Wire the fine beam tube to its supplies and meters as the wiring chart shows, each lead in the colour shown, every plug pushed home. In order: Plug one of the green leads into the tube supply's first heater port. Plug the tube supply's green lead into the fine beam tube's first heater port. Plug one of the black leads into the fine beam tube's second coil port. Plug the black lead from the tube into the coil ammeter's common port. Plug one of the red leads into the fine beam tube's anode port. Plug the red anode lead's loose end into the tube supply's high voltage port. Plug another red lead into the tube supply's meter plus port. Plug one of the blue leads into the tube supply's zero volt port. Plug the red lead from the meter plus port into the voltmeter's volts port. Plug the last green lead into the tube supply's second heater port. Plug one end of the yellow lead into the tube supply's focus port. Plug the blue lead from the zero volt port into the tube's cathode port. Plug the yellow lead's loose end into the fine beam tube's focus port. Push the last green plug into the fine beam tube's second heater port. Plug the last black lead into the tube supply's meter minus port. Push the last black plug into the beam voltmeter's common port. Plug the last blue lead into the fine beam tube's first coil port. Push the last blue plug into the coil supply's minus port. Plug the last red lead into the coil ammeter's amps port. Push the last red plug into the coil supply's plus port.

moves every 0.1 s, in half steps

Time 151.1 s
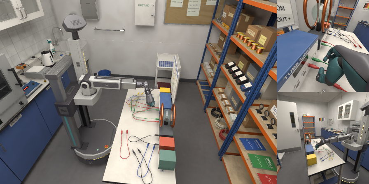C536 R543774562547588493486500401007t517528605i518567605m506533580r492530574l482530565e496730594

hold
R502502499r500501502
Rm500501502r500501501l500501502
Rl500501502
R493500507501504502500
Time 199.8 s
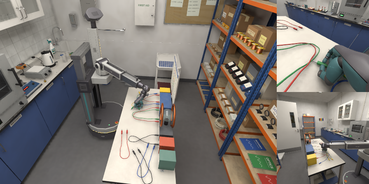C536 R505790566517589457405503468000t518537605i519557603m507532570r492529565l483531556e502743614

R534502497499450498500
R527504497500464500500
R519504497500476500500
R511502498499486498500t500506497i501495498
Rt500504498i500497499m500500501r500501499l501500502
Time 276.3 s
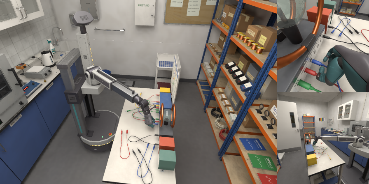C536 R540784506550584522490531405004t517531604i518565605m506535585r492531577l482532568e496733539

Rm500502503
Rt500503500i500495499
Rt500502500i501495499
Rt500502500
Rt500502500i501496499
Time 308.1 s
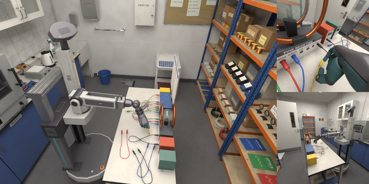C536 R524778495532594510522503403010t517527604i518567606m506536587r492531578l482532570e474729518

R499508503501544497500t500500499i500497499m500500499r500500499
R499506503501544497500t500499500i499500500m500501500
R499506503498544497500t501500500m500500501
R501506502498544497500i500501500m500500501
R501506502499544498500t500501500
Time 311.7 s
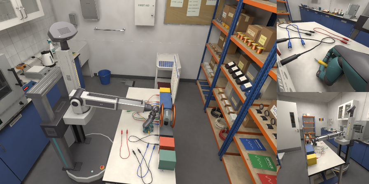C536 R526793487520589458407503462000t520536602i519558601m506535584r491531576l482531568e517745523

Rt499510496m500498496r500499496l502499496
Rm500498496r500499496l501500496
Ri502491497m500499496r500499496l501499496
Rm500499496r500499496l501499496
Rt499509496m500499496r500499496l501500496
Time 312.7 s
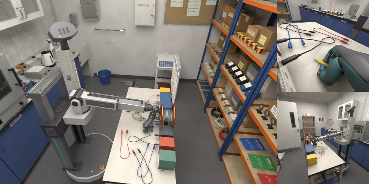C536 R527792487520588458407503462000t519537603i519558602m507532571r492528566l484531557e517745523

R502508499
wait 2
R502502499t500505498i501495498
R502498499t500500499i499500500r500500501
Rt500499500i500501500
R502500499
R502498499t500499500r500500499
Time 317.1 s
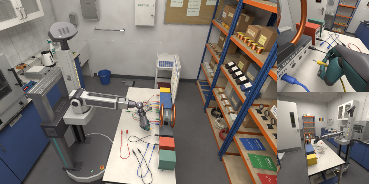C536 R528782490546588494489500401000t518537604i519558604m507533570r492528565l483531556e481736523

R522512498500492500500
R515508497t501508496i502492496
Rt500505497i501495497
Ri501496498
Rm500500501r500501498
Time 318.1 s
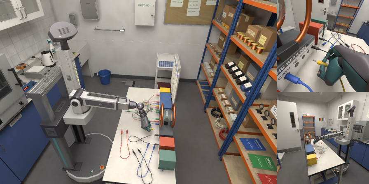C536 R531783490546588495490500401000t518536604i519559604m507533571r492529564l483531557e482738522

hold
hold
hold
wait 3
R513500499
R527500497501500502500
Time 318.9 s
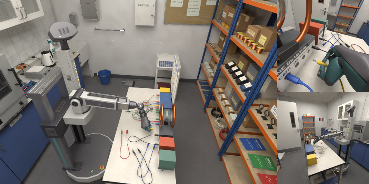C536 R531783490546588495490500401000t518537604i519559604m507533571r492529564l483531557e484738522

R533500496500498504500
R531500497
R527500497501500502500
R519500497
R515502497
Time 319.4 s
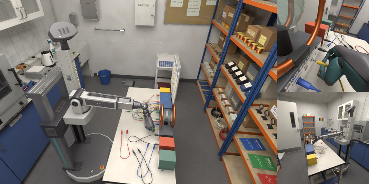C536 R539783490544590496490500400000t518536604i519559604m507533571r492529564l483531557e492737521

R511502498
R506500498
hold
hold
hold
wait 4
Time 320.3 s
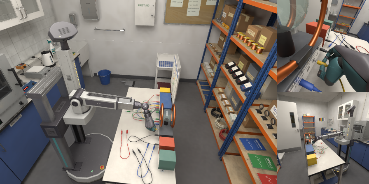C536 R540783490544590496490500400000t518536604i519559604m507533571r492529564l483531557e493737521

R503500498t501507496i501494497m500500501r500500499
R508500497t501511494i501491495m500500502l501500502
R511500498t501513492i502488493m500500501l501500501
R515502497t502514492i503487492m500500499
R519502497t503516490i503485490
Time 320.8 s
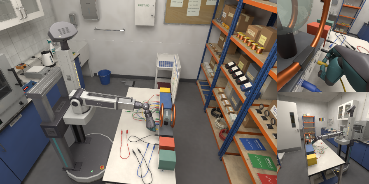C536 R542783489544589496490500400000t517537604i519558604m507533572r492529565l483531557e495737521

R522504498t504519487i504484488r499500498
R522504498t504521485i504482487m500500499
R522504498t505523483i504481486l501500500
R519504497t507525480i505480484
hold
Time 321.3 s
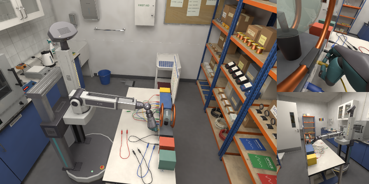C536 R545784489544589496490500400000t515538604i519557603m507533570r492529564l483531557e498738521

Rt506524481i505479483
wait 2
R503504498t503513492i502488493r500500499l501500500
R499504498t500499500i500500499r500500501l500500501
R497504499i500501500r499500500l500500501
R499502498r499500500l500500501
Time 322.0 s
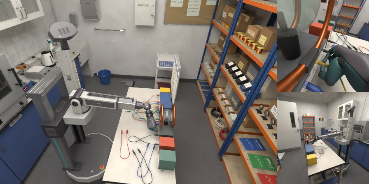C536 R544784489545589496490500400000t516536604i520558603m507533570r492529565l482531557e497737521

R494490499t499499499i499501500r500500499l501500500
R488476500500500500500t499499499
R475466502499500498500t500495500i499505501m500500501r501500500l501500500
R466462503500500496500t501491500i499508502m500502505r500500503l500501504
R471472502t502493500m499502510r499501509l500500505
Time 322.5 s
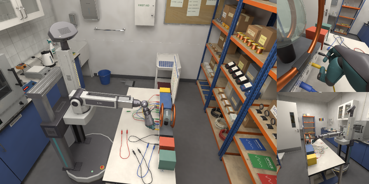C536 R538776490546589496490500400004t515530604i518564604m507533573r492529567l483531559e491732522

R479484501m500501507l500501510
R490492499m499502509r499501506l500500505
Rt501500500m500502507r500501503l500501504
Rm500501506r500501503l500501502
Rm500501504r500501503l500501502
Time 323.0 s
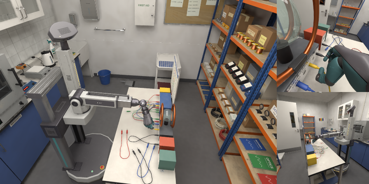C536 R536774490546589496490500400009t517528604i518567605m507536585r491530576l482532566e488730522

Rr500501503l500501502
Rl500500504 B500495500
Rl500500504 B500488500
B499479500
Rm500500501 B499470500
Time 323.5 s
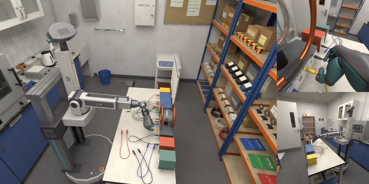C536 R536774483546589496490500400009t517528604i518567605m506536586r491531579l482532570e488730516

B499463500
B498456500
B498449500
B498443500
B498438500
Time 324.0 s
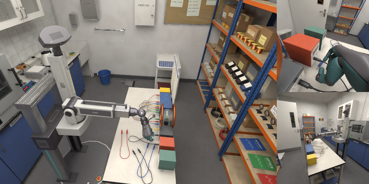C536 R533774456546589496490500400009t517528604i518567605m506536587r491531579l482532570e485730491

B498435500
B498432500
B497431500
B497431500
B498432500
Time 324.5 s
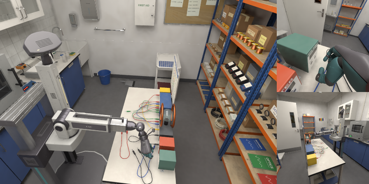C536 R530774418546589496490500400009t517528604i518567605m506536587r491531579l482532570e482730454

B498434501
B498437501
B498442500
B498448500
B498454500
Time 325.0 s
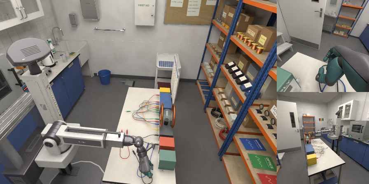C536 R528774389546589496491500400009t517528604i518567605m506536587r491531579l482532570e480730421

B498460500
B499468500
B499477500
B499486500
hold
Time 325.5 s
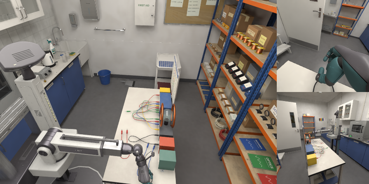C536 R526774373546589496491500400009t517528604i518567605m506536587r491531579l482532570e478730405

hold
hold
hold
hold
R498500515500490500500
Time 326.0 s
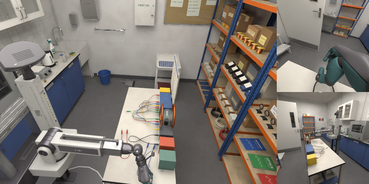C536 R526774374546589496492500400009t517528604i518567605m506536587r491531579l482532570e478730405

R495500537500478500500
R490500559500462500500
R487500580501450502500
R487502591501444502500
R490500596500440500500
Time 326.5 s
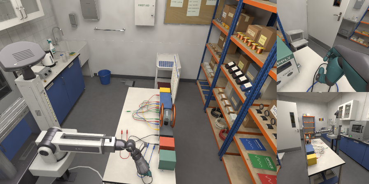C536 R523775395543589515533500406009t517528604i518567605m506536587r491531579l482532570e466730412

R491500598500438500500
R491500598500438500500
R491500598501438502500
R488500600501438502500
R487500599500438500500
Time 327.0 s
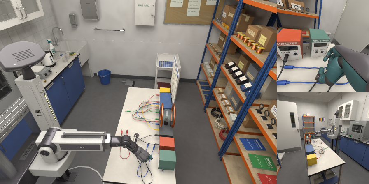C536 R520775423527590535579500439009t517528604i518567605m506536587r491531579l482532570e458730418

R485500600500438500500
R481500600501438502500
R475500599501436502500
R474500600503436501500
R473500598503438501500
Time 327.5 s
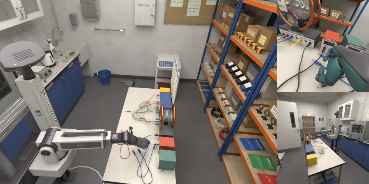C536 R512775451503590543600500493009t517528604i518567605m506536587r491531579l482532570e458730424

R471500599500438500500
R471498599500438500500
R471498599501438502500
R471500599501438502500
R474500600503438501500
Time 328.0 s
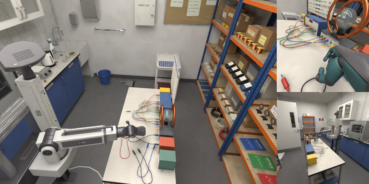C536 R503775478480591536587500549009t517528604i518567605m506536587r491531579l482532570e465729436

R476500601501438502500
R478500602501438502500
R479498601501438502500
R481498600500438500500
R480500603502438499500
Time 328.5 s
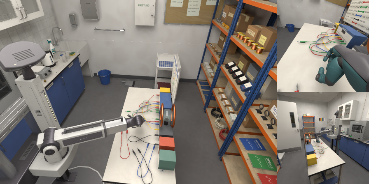C536 R496775506464591518546501589009t517528604i518567605m506536587r491531579l482532570e480729458

R480500603503438501500
R479500601501440502500
R479500604500440500500
R477502609500444500500
R477508612501458502500
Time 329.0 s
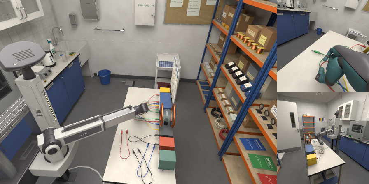C536 R490776534460591497493501600009t517528604i518567605m506536587r491531579l482532570e494730492

R476514610501472502500
R478518599503484501500
R483518585
R487514561
R490508537
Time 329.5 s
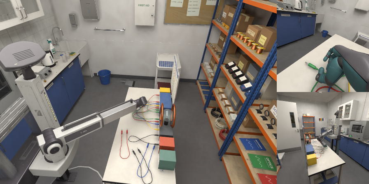C536 R484781557460591493483500599009t517528604i518567605m506536587r491531579l482532570e494734517

R498502515
hold
R502500499500500500500
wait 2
R501498497
hold
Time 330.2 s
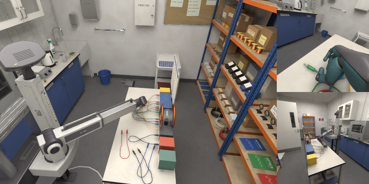C536 R484781559460591493483500599009t517528604i518567605m506536587r491531579l482532570e493734519

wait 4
R501498497
hold
hold
R502498499
hold
R495504496498502501500t500502500
R484516489498506504500t500503499i500497499m500500499r500500498l500500499
R473526484497510507500t500501500i500499500m500501500r500500499l500500501
R465534479495514508500t500501500i500498500m500500499
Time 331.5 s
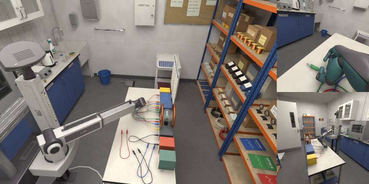C536 R481784557457590493487501599006t518530603i518565604m506536586r491532578l482532570e490737517

R470538483495512508500t501505498i501495498m500499497r500499497l501500498
R485536491t500499500i500499500m500500501r500499500l500501500
R495532496498502501500t500504499i500496499m500500499r500499498l500500499
R499524498t499498502i499502502m500501502r500500501l500501502
R502516499t500499501
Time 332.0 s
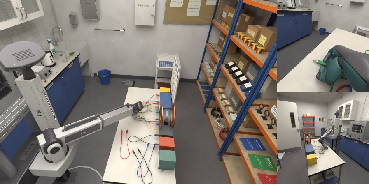C536 R476792555454588494493503600002t518532603i519562603m507536586r492531577l482532569e486745515

Rt500499501i500500502
Rt499503501i500497501
hold
Rt499504501i500497501
R501512497t499500501i500501501
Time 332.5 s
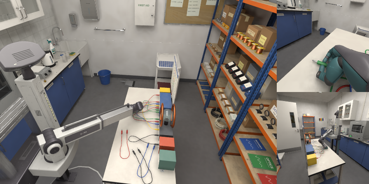C536 R476793555454589494493503600000t519534603i519558602m507536586r492531578l482533570e486745515

Rt499504499i500497499m500499498r500500498l501499499
Rt499508497i501493497m500498496r500499496l501499496
Rt500511496i502491496m500498496
Ri502490496m500498496r500499496l502499496
Rm500498496r500499496l502500496
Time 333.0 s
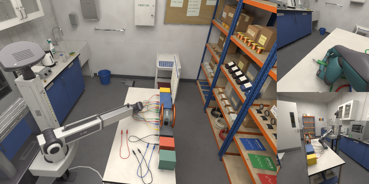C536 R476793555454589494493504600000t520536602i520558602m507535583r492530575l482532567e486745515

Rm500499496r500499496
Rm500499496r500499496l501499496
Rm500499496r500499496l500499496
R499508498m500499496r500499496
R499496498i499491495m500499496r500499496l500500497
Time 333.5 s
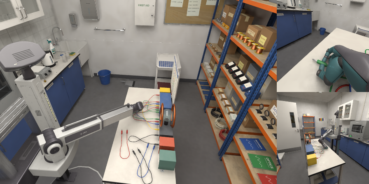C536 R477793555454589494493504600000t521537603i522558603m507532576r492529570l483530560e486745515

R498480497501504502500m500499496r500499496
R498462497501522502500
R501452494500542500500t499505497i501494497m500500497r500500497l500501498
R503450493500554500500t499504497r500500497
R505450490500558500500m500501498
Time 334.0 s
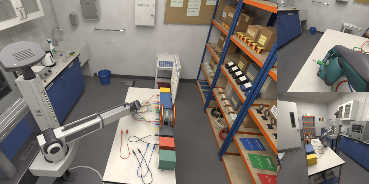C536 R476785555453588503515504599000t519537604i519558603m507532572r492528566l483531557e478737508

R511446484500560500500t500506496i502492496m500501498r500501498
R516442480500560500500i502491495r500501498l501500501
R519440478498560501500t500508495i502490494
R520440475498562501500
R520438475498562501500i501491494
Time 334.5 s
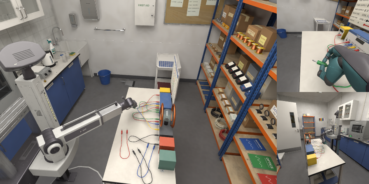C536 R481768550463588529570506571000t518537604i519558604m507533570r492529564l483531556e463723498

R520438475498560501500
R520442475498560501500
R520444475499562503500
R523452473499562503500
R526462469498560501500
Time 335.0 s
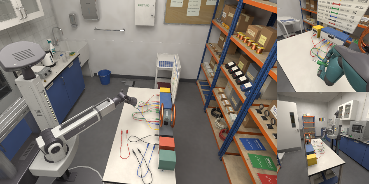C536 R486753545480588544596508526000t518537604i519558603m507533570r492529564l483531556e451710496

R527470464498560501500
R529480460499562503500
R531490459499562503500
R531498456499562503500
R534506452501562502500
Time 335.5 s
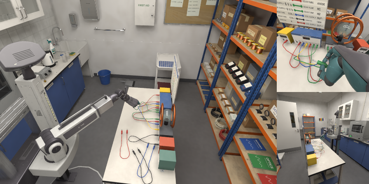C536 R495748534508587548593511464000t518537604i519558603m507533570r492529564l483531556e447706499

R537510450501560502500
R537512450499560503500
R535510451499562503500
R535510451499562503500
R537512450499562503500
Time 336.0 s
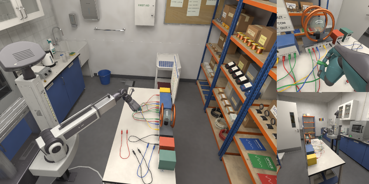C536 R505750521531587538558514420000t518537604i519558603m507533570r492529564l483531556e453707504

R540516451501562502500
R543524451501562502500
R550548449502558503500
R558572449504552502500
R559588455506542501500
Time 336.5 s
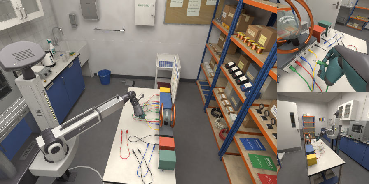C536 R516759508545587521512517402000t518537604i519558603m507533570r492529564l483531556e470715508

R556592462506530501500
R548584472504520500500
R540570481503512501500
R533546488
R525526494
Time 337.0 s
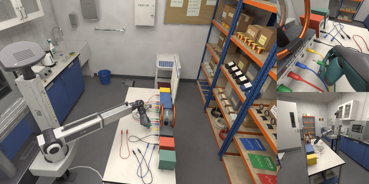C536 R530782500548586514490521403000t518537604i519558603m507533570r492529564l483531556e485733506

R512510497500500500500t501506495i502493496
Rt500505497i501494497
R501498497t500504498i501495498
Rm500500501
Rl500500502
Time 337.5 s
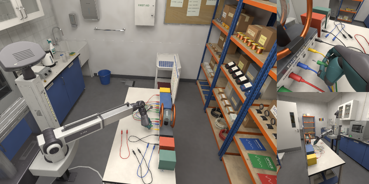C536 R531783500549586514490521403000t518537604i519558604m507533570r492529564l483531556e487734506

hold
hold
hold
hold
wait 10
R516500495
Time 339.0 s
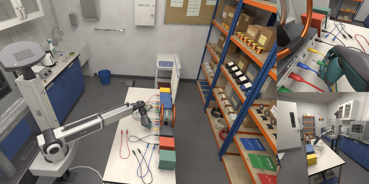C536 R532783500549586514490521403000t518536604i519558604m507533571r492529564l483531557e487734506

R527500490501500502500
R531502490501498502500
R531502490501498502500
R526500493
R520500494i501494496
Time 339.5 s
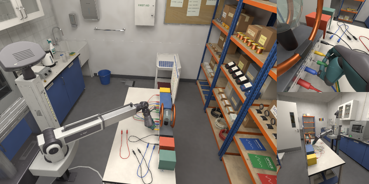C536 R539784498547587514491521403000t518536604i519558604m507533571r492529564l483531557e494734504

R516500495t500506497i501493496
R512500497t500507496i501492496l501500500
Rt500508495i501492495
R505502497t500509495i502491495m500500499
Rt500510494i502490494
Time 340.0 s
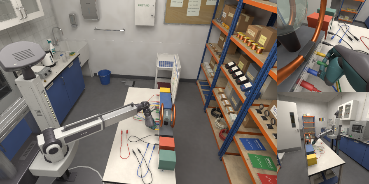C536 R541783498547587514490521403000t518536604i519557603m507533570r492529564l483531557e496733504

hold
hold
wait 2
R506502498
R512502497t501515491i503487491m500500501
R515502498t502516490i503485490
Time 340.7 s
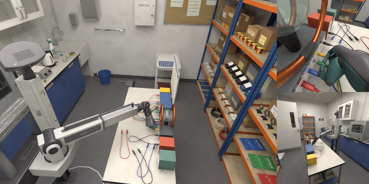C536 R542783497547587514490521403000t517536604i519557603m507533570r492529564l483531557e497734504

R517502496
R518502495
R518504495i503486491
R511506498t502512493i502491494m500500503r499500502l501500503
R504504500t502503497i500501500m500502507r499499506l501499507
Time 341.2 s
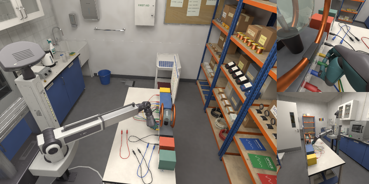C536 R544783497548587514490521403000t517536605i519556602m507532571r492529564l483531557e499733504

R503504498t501496499i499508502m500503512r499501509l499501509
Rt501494500i499509503m500502509l499501511
R502504496t500493500i498509503r500501505
R498506497t500496501i498509504m499501504r500501503
R491506496500500500500t500498500i498509504m499502505r500501503
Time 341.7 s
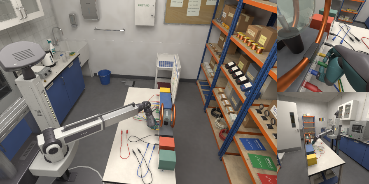C536 R544783497547587514490521403002t518530604i519560603m507535582r492530576l482531569e499733504

R483506499i498510504l500501502
R480506499502502499500i498510504m500501503r500501501
R482504497t499500500
R487504499502500499500t500501500
R496504498502500499500
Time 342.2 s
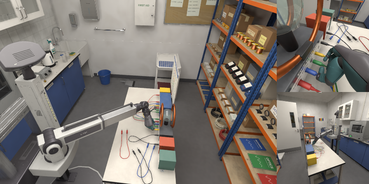C536 R539783498548587513490520403007t517530604i518568606m506536587r492531578l482532570e494734505

Ri499502501
Rt500501500i499500500
Rt500504500i501495499
Ri501495499
Ri501495499
